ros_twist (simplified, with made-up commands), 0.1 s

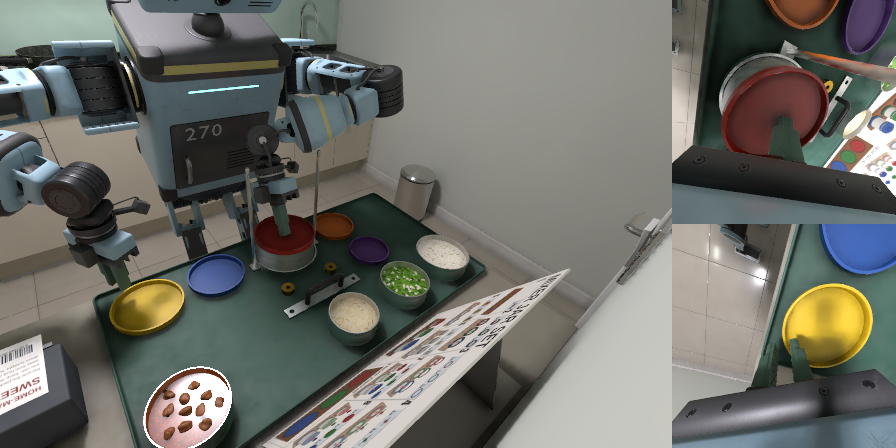R 351 -336 53, 0 1 -100, 85 52 1, 18. L 409 5 81, 43 0 -90, 89 18 43, 0. Base. Camera 953 -313 572, -60 53 -59, 61 79 9

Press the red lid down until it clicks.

right_twist: {linear: {x: 0.000, y: 0.000, z: 0.000}, angular: {x: 0.00, y: 0.00, z: 0.00}}
right_gripper: {position: 0.018}
left_twist: {linear: {x: -0.001, y: 0.010, z: -0.012}, angular: {x: 0.00, y: 0.00, z: 0.00}}
left_gripper: {position: 0.000}
cmd_vel: {linear: {x: 0.000, y: 0.000}, angular: {z: 0.00}}
